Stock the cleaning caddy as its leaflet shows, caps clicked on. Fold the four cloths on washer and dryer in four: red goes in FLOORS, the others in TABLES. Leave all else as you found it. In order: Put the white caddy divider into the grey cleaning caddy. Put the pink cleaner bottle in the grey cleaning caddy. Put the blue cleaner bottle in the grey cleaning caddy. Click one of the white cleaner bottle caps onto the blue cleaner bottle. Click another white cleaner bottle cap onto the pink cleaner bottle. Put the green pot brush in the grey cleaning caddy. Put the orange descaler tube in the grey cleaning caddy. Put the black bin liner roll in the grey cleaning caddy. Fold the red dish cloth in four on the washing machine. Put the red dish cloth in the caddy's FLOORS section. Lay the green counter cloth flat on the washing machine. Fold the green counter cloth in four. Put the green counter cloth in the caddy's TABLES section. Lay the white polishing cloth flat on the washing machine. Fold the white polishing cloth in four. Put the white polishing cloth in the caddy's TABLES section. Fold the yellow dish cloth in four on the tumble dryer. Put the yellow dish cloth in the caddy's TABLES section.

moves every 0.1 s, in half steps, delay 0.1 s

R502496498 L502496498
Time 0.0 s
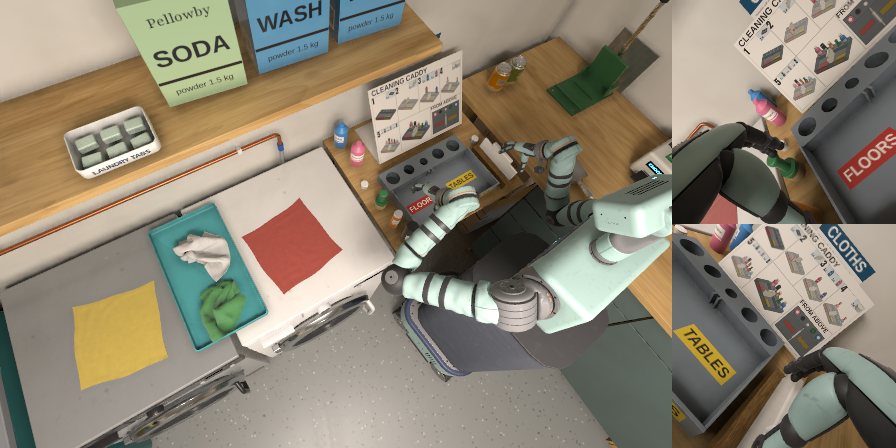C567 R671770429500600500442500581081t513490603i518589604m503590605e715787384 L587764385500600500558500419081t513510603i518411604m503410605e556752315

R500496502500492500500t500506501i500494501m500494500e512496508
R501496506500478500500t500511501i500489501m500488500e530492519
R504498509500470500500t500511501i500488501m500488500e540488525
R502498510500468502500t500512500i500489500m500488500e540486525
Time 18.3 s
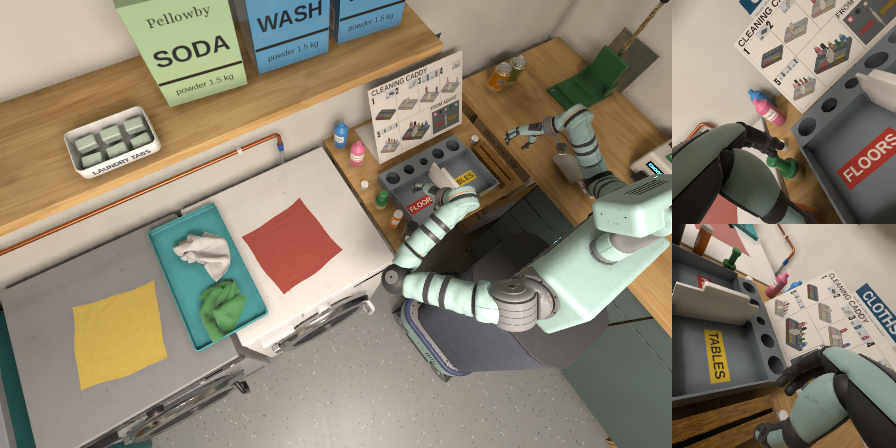C567 R675763442499600500409499542042t513512604i518566605m503567605e744766406 L587764385500600500558500419081t513510603i518411604m503410605e556752315

R538496515500524498500
R515496505
hold
hold
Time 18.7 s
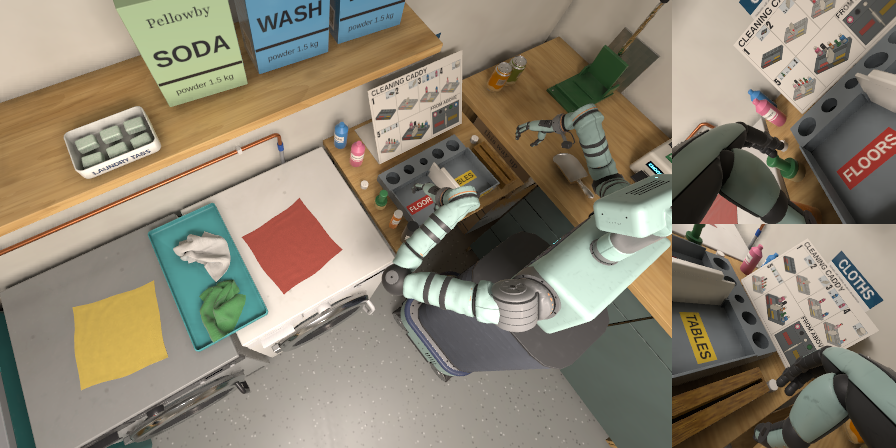C567 R683762446500600499418500557042t513512604i518566605m503567605e749765403 L587764385500600500558500419081t513510603i518411604m503410605e556752315

R499498496
hold
B502500500
B511500500
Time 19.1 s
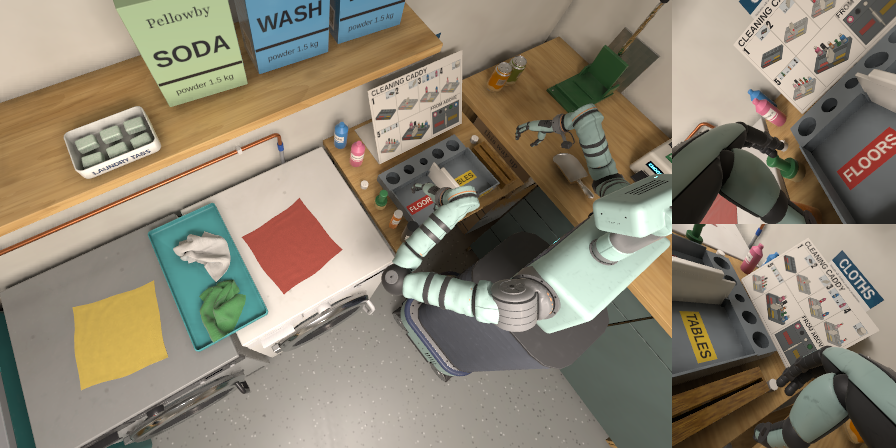C567 R683762446500600500418500557042t513512604i518566605m503567605e750765403 L587764385500600500558500419081t513510603i518411604m503410605e556752315

B526500500
R493500505500500500500 B539500500
B547500500
B549500500
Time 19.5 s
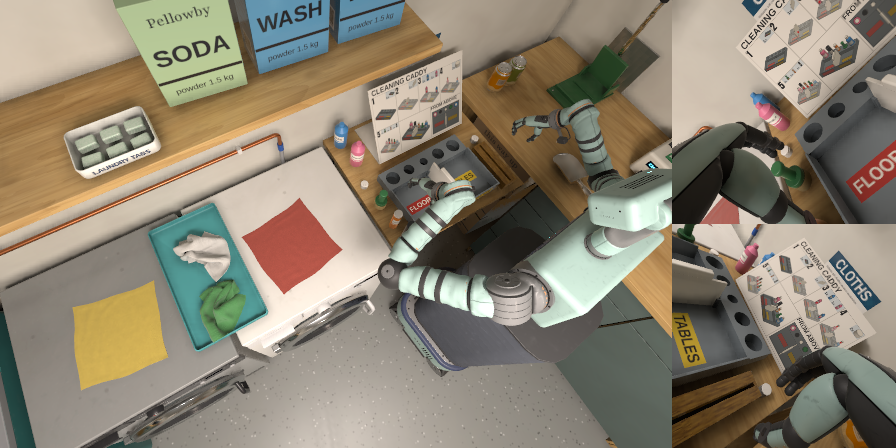C567 R678762452499600501418499557042t513512604i518566605m503567605e743765412 L582763391500600501558501419081t513510603i518411604m503410605e550752323

B544500500
B533500500
B517500500
hold
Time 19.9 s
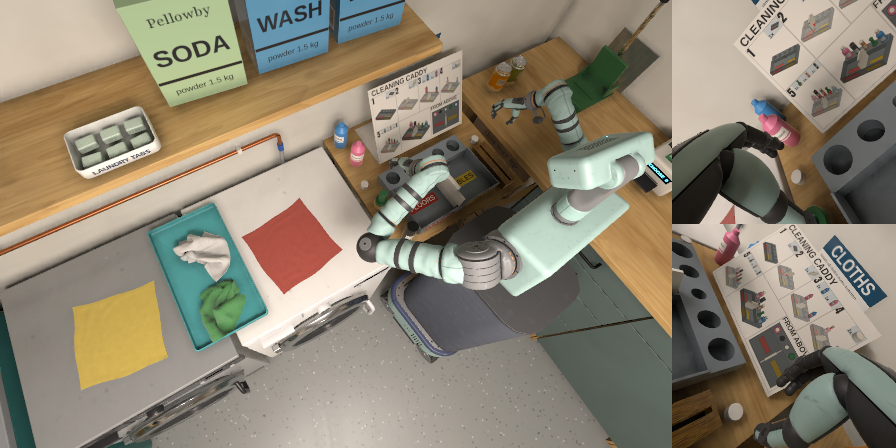C567 R665763471500600499418501557042t513512604i518566605m503567605e733765427 L569765410501600499558499419081t513510603i518411604m503410605e539752338

hold
hold
hold
hold
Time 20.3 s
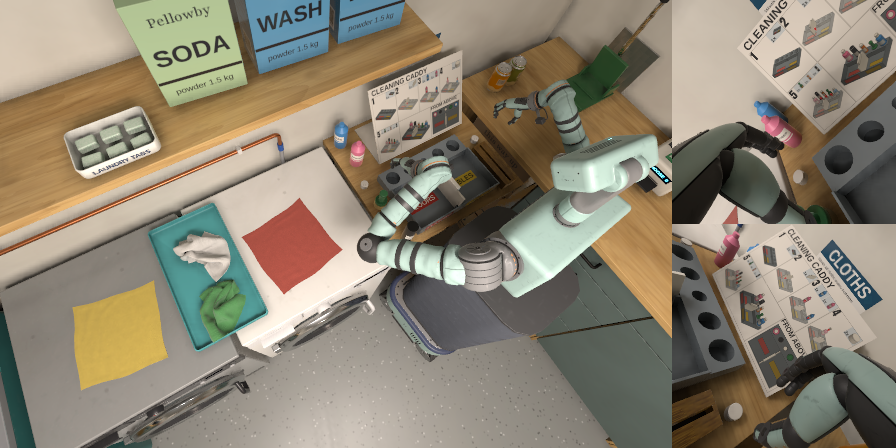C567 R667762469500600500418499557042t513512604i518566605m503567605e733765427 L570763408500600500558501419081t513510603i518411604m503410605e538752339

hold
hold
hold
hold
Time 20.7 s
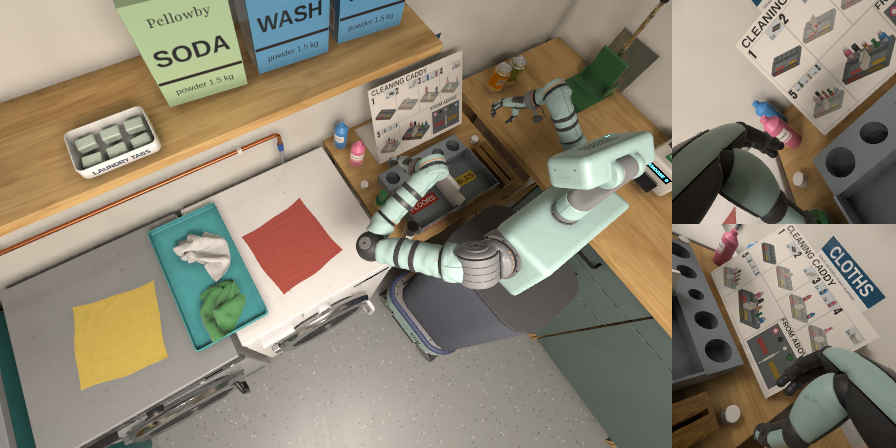C567 R665763471500600500418500557042t513512604i518566605m503567605e732765428 L569765410500600500558500419081t513510603i518411604m503410605e538752339

L496498501m500501500
L474502525t500495501i500505501m500505500
L455504550
L446504559i500505501m500505500
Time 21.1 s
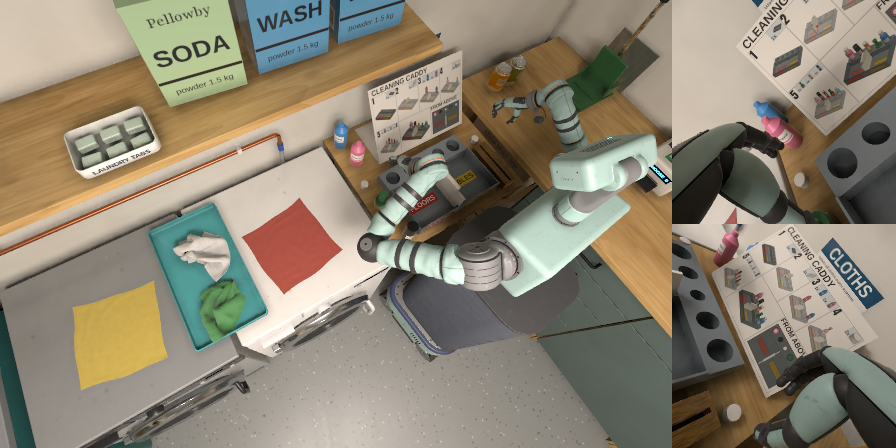C567 R666762470500600500418500557042t513512604i518566605m503567605e732765428 L567765412500600500558500419081t513509604i518412605m503412605e539753340

L444502560t500496501m500501500
L444502560t500485502i500509502m500504501
L444502560t500496501i500502500m500501500
L444504560t500487501i500508501m500505500
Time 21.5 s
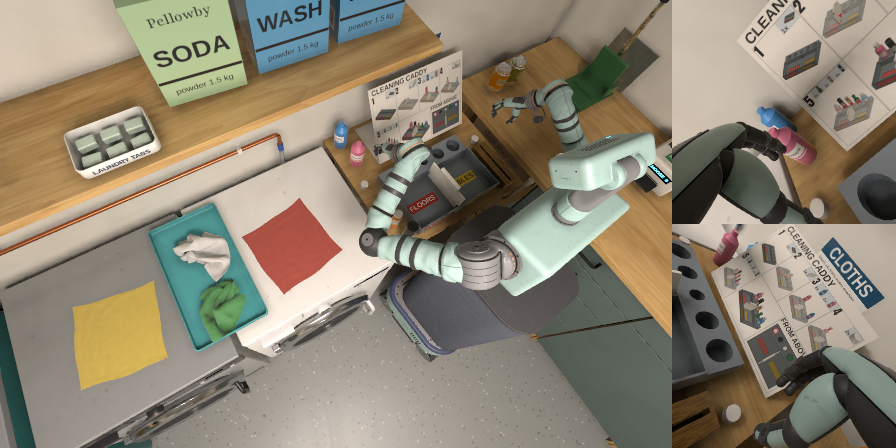C567 R666762470500600500418500557042t513512604i518566605m503567605e732765428 L555766425501600499558499419072t513502605i518418606m504416605e541752344

L444502560t501479499i500513500m500509499
L444502560t500503500i500498500m500501500
L446506557t500513498i500492498m500497500
L455514552i500490498m500495500
